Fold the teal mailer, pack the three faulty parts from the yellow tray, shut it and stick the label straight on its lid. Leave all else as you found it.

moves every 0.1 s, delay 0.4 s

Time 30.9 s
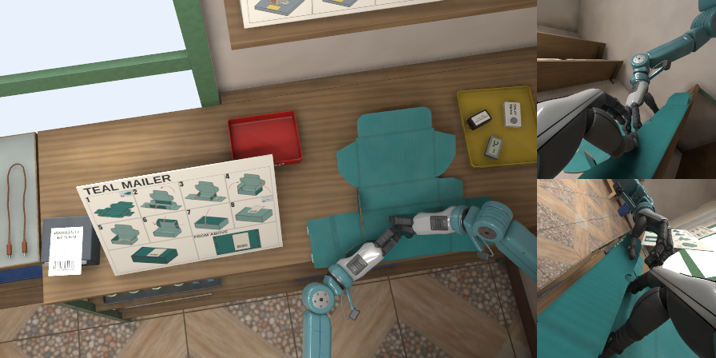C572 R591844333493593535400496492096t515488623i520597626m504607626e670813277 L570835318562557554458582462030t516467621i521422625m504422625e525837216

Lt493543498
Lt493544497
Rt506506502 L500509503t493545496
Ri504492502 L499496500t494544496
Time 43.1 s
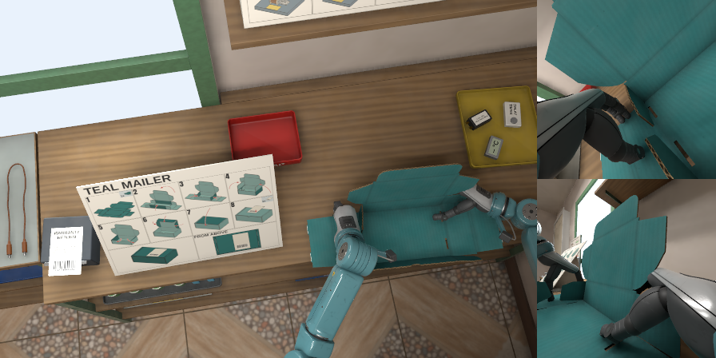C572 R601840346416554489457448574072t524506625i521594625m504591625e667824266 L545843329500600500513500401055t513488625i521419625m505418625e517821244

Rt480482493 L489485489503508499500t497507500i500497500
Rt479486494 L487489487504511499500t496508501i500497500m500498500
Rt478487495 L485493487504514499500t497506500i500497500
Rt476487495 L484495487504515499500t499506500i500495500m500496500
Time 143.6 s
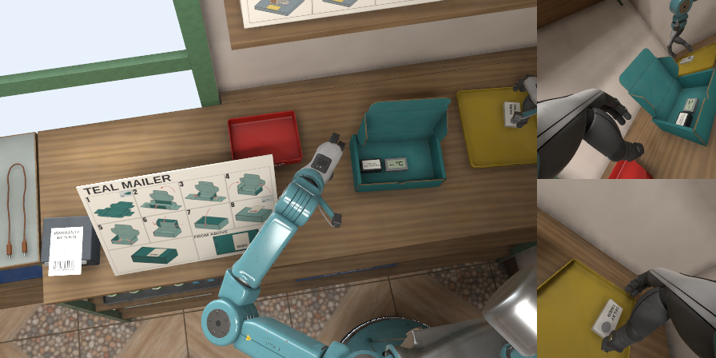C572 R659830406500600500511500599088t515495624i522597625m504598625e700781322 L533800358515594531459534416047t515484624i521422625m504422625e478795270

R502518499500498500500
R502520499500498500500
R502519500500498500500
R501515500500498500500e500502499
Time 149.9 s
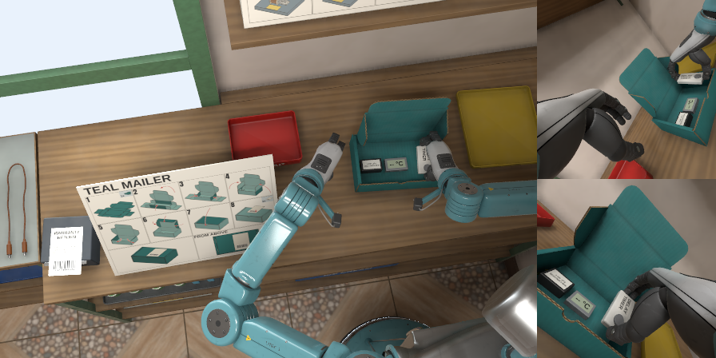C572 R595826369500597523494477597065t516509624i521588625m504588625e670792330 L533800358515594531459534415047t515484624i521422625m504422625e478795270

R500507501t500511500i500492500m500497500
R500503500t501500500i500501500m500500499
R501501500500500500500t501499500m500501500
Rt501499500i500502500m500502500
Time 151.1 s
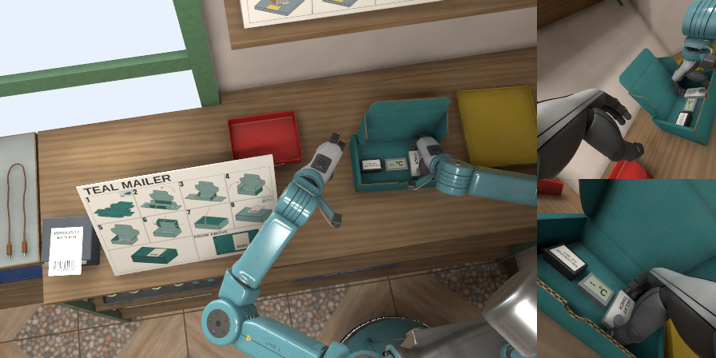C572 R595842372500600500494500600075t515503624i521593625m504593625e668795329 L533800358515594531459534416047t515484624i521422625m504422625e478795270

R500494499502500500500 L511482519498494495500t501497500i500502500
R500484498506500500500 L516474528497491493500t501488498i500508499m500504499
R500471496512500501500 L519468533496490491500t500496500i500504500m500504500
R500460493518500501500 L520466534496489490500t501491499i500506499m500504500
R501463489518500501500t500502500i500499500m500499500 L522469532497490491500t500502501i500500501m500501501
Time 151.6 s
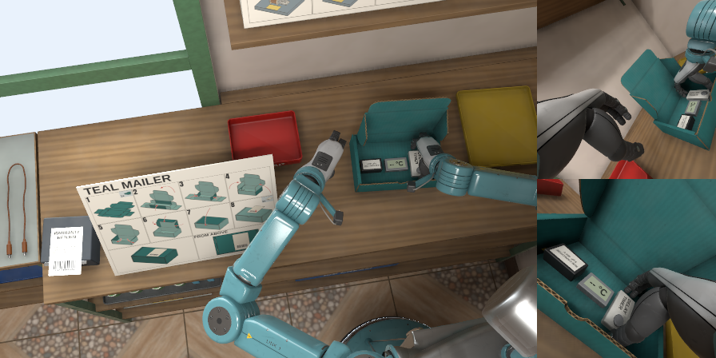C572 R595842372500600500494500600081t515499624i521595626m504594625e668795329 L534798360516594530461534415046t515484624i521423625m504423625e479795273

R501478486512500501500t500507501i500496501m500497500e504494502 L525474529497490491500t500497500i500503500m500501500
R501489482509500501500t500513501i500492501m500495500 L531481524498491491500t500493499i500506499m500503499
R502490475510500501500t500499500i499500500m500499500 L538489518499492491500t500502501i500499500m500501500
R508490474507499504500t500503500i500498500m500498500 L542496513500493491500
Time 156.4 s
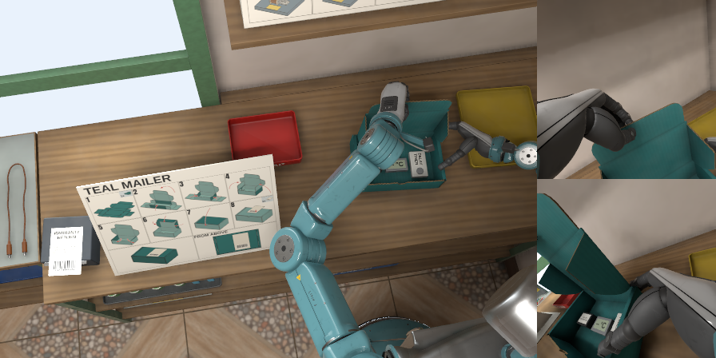C572 R603833379409532472478520595096t517489623i521604625m504604625e696806312 L574787387541587527505528404000t516457621i521444623m504443623e513792305

Rt491502499
Rt490504499
Rt491505500 Lt503477488i503520491
Rt493505500 L499501501505500500500
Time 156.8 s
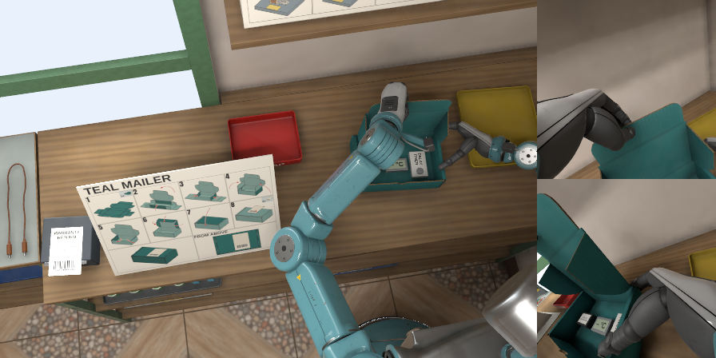C572 R603833379409532472478520595096t517489623i521604625m504604625e696806312 L574787387541587527505528404000t515456621i517444623m504444623e513792305

L499502501511500501500
Rt492505500 L500502502518500501500
Rt496504500 L500503503523500501500
Rt497503500 L500505504525500502500
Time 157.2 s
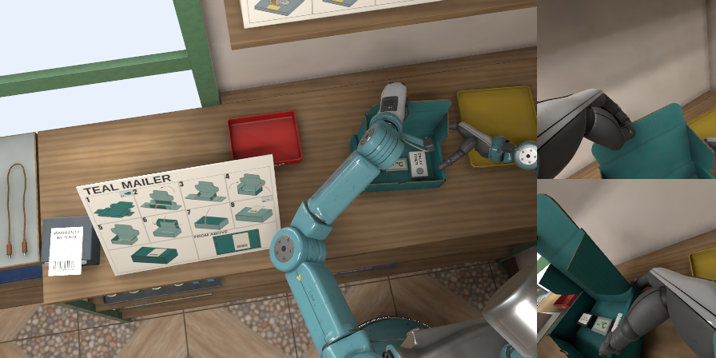C572 R603833379409532472478521595096t516490623i521605625m504604625e696806312 L574787387541587528505528404000t516456621i518444624m505445623e513792305

Rt496503500 L500506504526500502500
L500511507526500501500t500478489
L500516509524501501500
Ri500498501 L500524508519500502500t500479490i500523489
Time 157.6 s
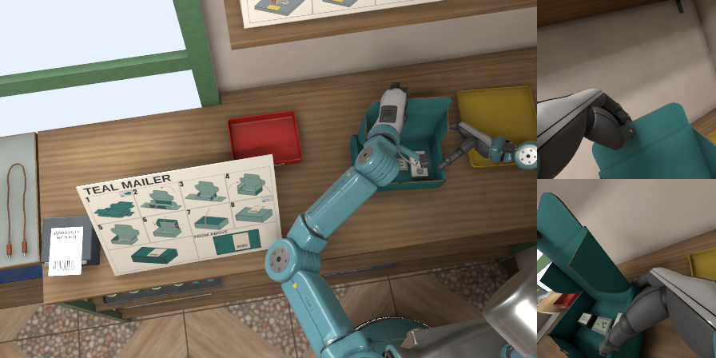C572 R603833379409532472478521595096t516491623i521605625m504605625e697806312 L574787388540579547505550413000t517456621i520443625m505445623e511800300

Rt497503500 L500530506513500502500
Rt495503500i500497501 L501536503507500501500t499482491i500525488m500509496
Rt497501501m500499500 L501537501504500500500t499484492m500511495
Rt497504502i500496501m500497500 L500529500
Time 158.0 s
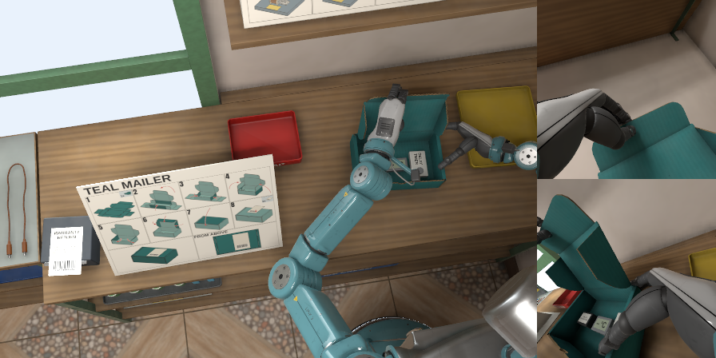C572 R603833379409532472478520595096t517491623i521606624m504605625e696806312 L574790392539554574503580440000t518454620i520441625m505444624e512813292

Rt497507503i500494502m500496501 L500521500501499500500t501479489i500521489
Ri500496501 L500515501
Rt497506502i500496501m500496500 L500510501498500500500i500517492
Rt496503501i500498501m500498500 L500503498495500500500
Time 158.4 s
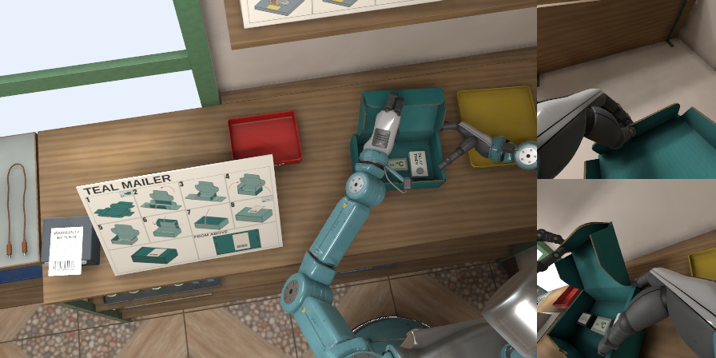C572 R603833379409532472478520595096t518490623i521605625m504604625e696806312 L574800392539545580503587450000t516456622i520444624m505442624e519823284

Rt496501500i499500500 L500497495493500500500t501483492i499511495m500509497e484491505
Rt496500500 L501489491491500499500t500494498i497504498m500503499e478486508
Rt496499500i500502500 L501483488490500499500t500500499i497499500m500499500e477482510
Rm500500499 L501482486489500499500t500501500i498499500m500498500
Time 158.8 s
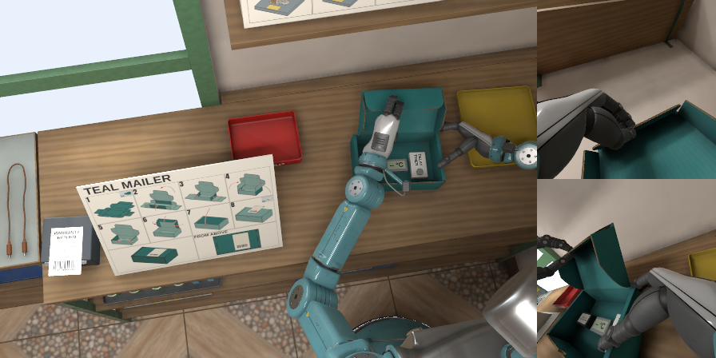C572 R603833379409532472478520595091t519494625i521599626m504600626e696806312 L574803392538544581503588452000t515458623i523446624m505441624e522826282

Rt496499500 L501483486490500500500t500499500i499500500m500499500
L500487487491500500500t501500500i499500500m500499500
L501491487491500500500t500502500i500497500m500497500
Ri500502499 L501492487491501499500t500512500i500491500m500493500
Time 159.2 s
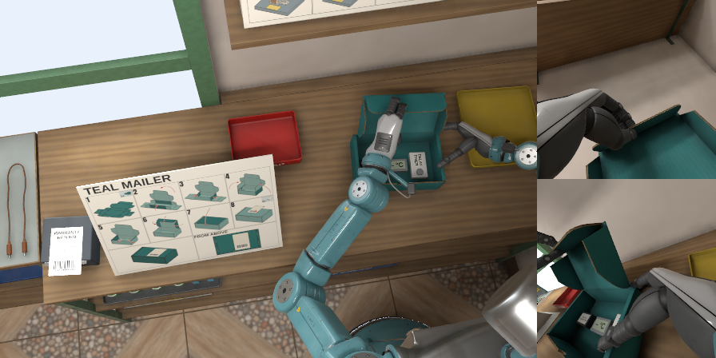C572 R603833379409532472478520595092t519494625i521601626m504600626e697806312 L574798388538551577503583444001t515459623i522445624m505442624e515821284

Rt496499499 L503491487492501500500t500509501i501493501m499497501
L508489491492500504500t500511501i500491501m499494501
Rt496499500 L517486495491501509500i500496501m499497501
L528484500490502515500t500508501i500494500m500493500
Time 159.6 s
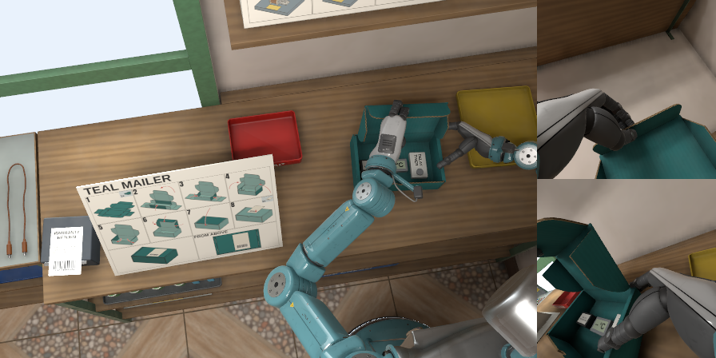C572 R603833379409532472478520595092t519493625i521600626m504600625e696806312 L574792381538562568504573432006t515461623i520442624m505439624e510816287

R500501500500500500500m500501500 L535483504490503520500t500503501i500499500m500499500
L536483507489503521500t500507500i500494500m500495500
L531484509489503518500t500503500i500498500m500499500e531454531
L518486514490503512500t500507500i500493500m500493500
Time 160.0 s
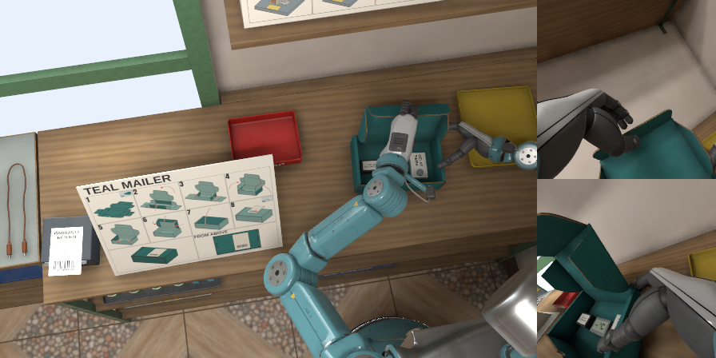C572 R603833379409532472478520595093t519492624i521599626m504600625e697806312 L578788378535571561499565424024t515472624i521433625m504433625e510809293

L506489518490503506500t500502500i500498500m500498500
L501492521490502503500t500506500i500494500m500494500
L500496521491502502500m500496500
L500505520
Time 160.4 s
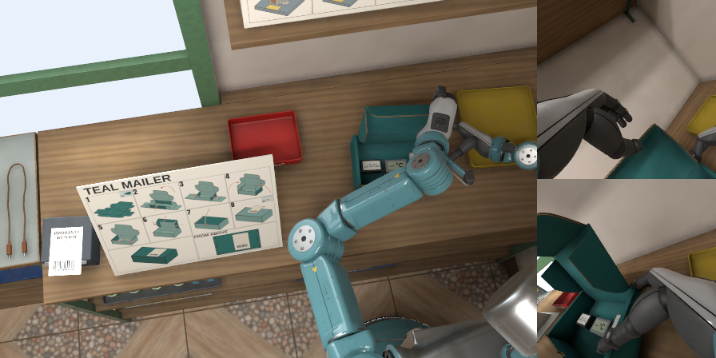C572 R603833379409532472478520595093t519492624i521599626m504601625e696806312 L591782380515587548479550416035t515478624i521428625m504428625e523791309

L499513517
L499511511500500500500
hold
R501501499
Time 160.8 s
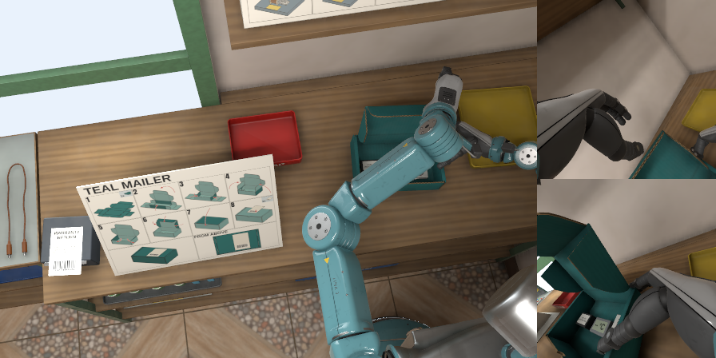C572 R603833379409532472478520595093t519492624i521599626m504601625e696806312 L593779388510594533472534410047t515484624i521422625m504422625e530780313

hold
L500502499
L502509494500501500500
L503516487
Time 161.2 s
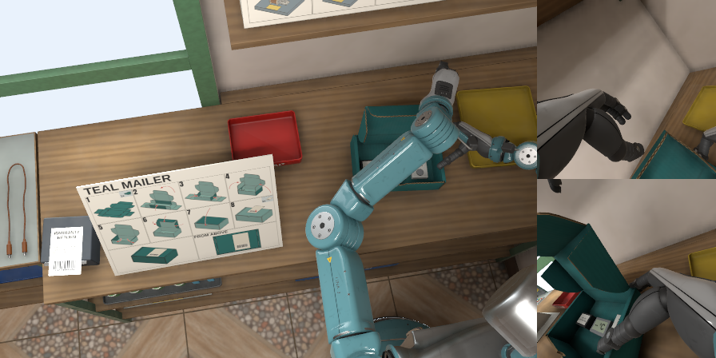C572 R603833379409532472478520595093t519492624i521599626m504601625e696806312 L593783392510594532472534410048t514485624i521422625m504421625e531780313

L503518474500501500500
L503517463t501501500
L503519460
L502523462e486522489
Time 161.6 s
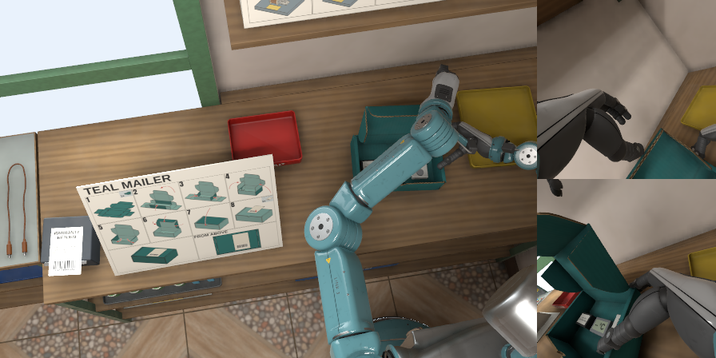C572 R603833379409532472478520595093t519492624i521599626m504601625e697806312 L593784391510594533472534410048t514485624i521422625m504421625e531782313

R500501500 L502528466e487522488
L502531470t501502500e489522487
L502533476498500500500
Rm500499500 L501533484498500501500
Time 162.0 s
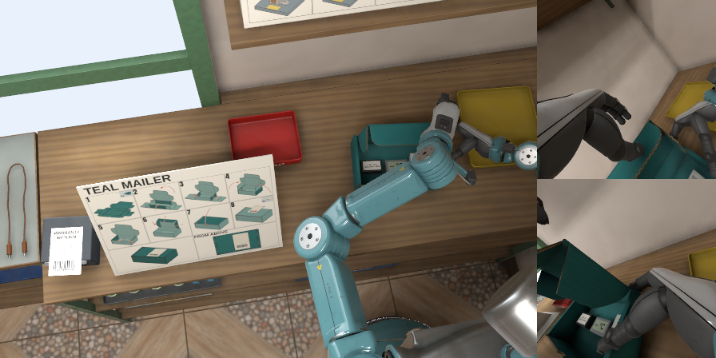C572 R603833379409532472478520595093t519492624i521598626m504601625e697806312 L594792376510594533471535411048t515484624i521422625m504421625e526791310

Ri500503499 L500538492500499505500
L500539501503498509500m500495503
L500533509500498509500t499500500i500496501m500493503
L501517509497499506500t499499500i500499500m500498500
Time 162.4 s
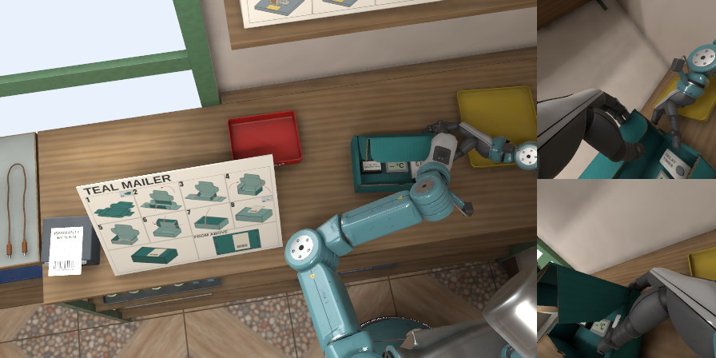C572 R603833379409532472478520595093t519492624i521599626m504601625e697806312 L595802365511593534471536411048t515485624i521422625m504423624e521800304

L500510510493499504500t499498500
L500507510492500501500m500501499
L500506506496500500500t499497500
L499507500501500500500t499491500i500504500m500502500
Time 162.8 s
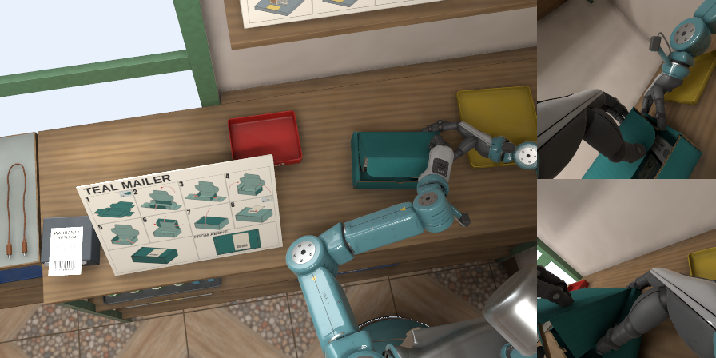C572 R603833379409532472478521595094t520491624i521599626m504600625e697806312 L595815363501593536469535411051t516487624i521421625m504421626e521805301

L499510498505500500500
L500513497507500500500
L500514496t500494499i500505500
L500512496i500504500m500501500
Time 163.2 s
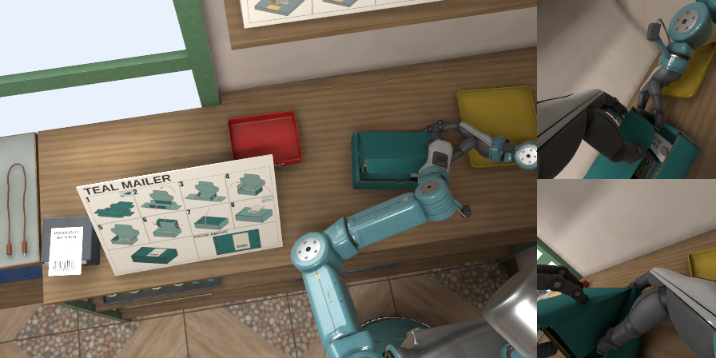C572 R603833379409532472478520595094t519491624i521600626m504600625e696806312 L595818366499596529469527409052t516487624i521420625m504421625e524804303

L499511496497501500500
R500500500 L497510495494501500500
R502496500501501500500 L493510493493500501500t499497500i500503500m500500499
R506491500e510491500 L488511490494500501500t498498500i500502500m500501500e489500496
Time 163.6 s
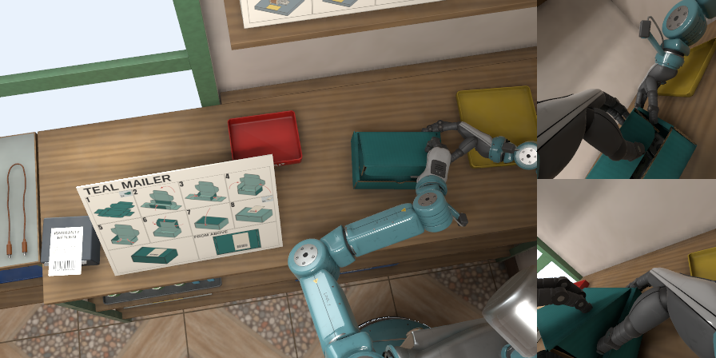C572 R603833379409532472478520595094t519491624i521600626m504600625e696806312 L595822364499593536470534411048t516484625i521421625m504423625e523808300

R515486499501501500500 L487514491497500500500i500503500m500501500e485503492
R524483498500501500500t499498499i500505498m500504500 L489515493501500500500t499499500i500504500
R531481497t500497499 L493513495t500502500i500502500m500499500
R533481495 L495510497501500501500
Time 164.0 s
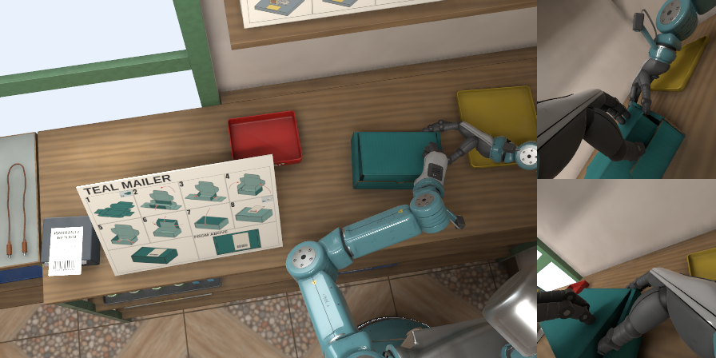C572 R604832379409532473479520596093t517492624i521599626m504600625e697805312 L593825361499595530469528409048t516484624i521419625m504422625e521809299

R527484496 L497505499501500500500
R519489497 L498504499i500502500
R509495499
R503498500 Li500504500
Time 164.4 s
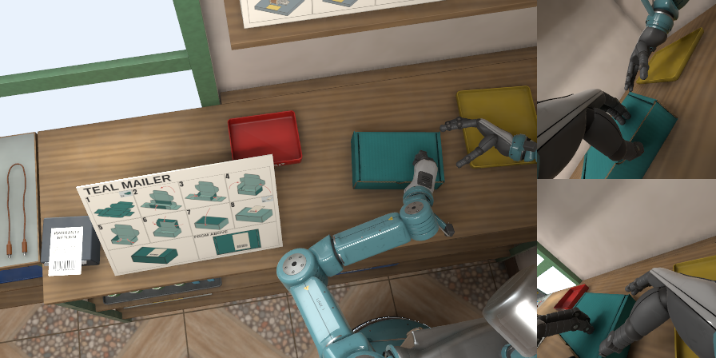C572 R614825378409532475480520596096t515490624i521599626m504604625e705800309 L589830359499595530469529409047t515483624i521421625m504422625e516811295

hold
Li500505500
R500499501 L499502500
R500491500501499499500 L499496500i500506500
